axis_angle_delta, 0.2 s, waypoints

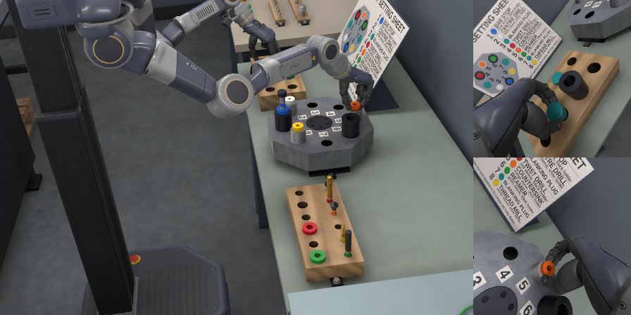R 682 6 913, 3 -4 -100, 90 43 2, 26, tips 17 26 125, 24 67 125, 7 66 126, -10 43 56, -22 42 50. L 470 414 876, 0 0 -100, -91 41 0, 32, tips 15 -23 124, 25 -70 125, 7 -70 125, -10 -41 58, -21 -40 52. Base. Camera 302 -1462 1820, 2 81 -58, 99 -8 -9

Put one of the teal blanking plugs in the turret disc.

right position: 0.0 0.0 1.0; gripper: 3.1; thumb: 0.0 -0.3 0.0; index: 0.0 0.2 0.0; middle: 0.1 0.4 0.0; ring: 0.0 -0.1 0.0; little: 0.1 -0.1 0.1
left position: 0.0 0.0 4.1; rotation: -0.70 0.56 0.45 0.1; gripper: 1.7; thumb: 0.4 -3.7 -1.5; index: -0.3 1.8 -0.6; middle: -0.1 2.0 -0.8; ring: 0.0 0.0 0.0; little: 0.0 0.0 0.0
base: 0.0 0.0 0.0
